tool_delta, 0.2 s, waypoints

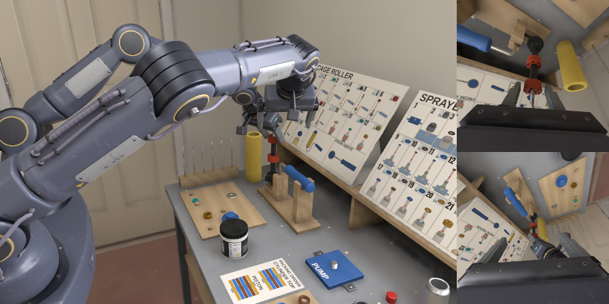R 133 296 851, 0 82 57, -100 0 -1, 110. L 130 413 1053, 42 81 42, -70 -1 71, 50. Base. Camera 1424, -1 40 92, 100 3 0

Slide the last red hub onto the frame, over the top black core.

R500500500 L499500500500500500501 B500500500
